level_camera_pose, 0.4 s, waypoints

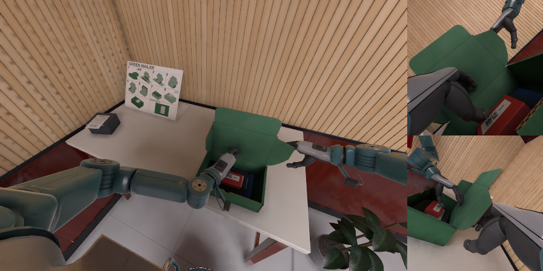R 313 460 345, -42 89 19, -68 -45 59, 34, tips 15 23 124, 21 71 125, 4 71 125. L 116 501 354, 38 76 52, -44 65 -62, 61, tips 16 -13 124, 21 -88 125, 4 -88 125. Base. Head 22 44. Camera 1364, 0 69 72, 100 0 0
R578615336458589519432455559034t500500500i500500500m500500500 L529625339538576552456565438061t500500500i500500500m500500500 B500500500 E500500

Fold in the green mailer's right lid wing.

R578615337458589519432455559034 L529627339537576553456565438079t499519499 E499500
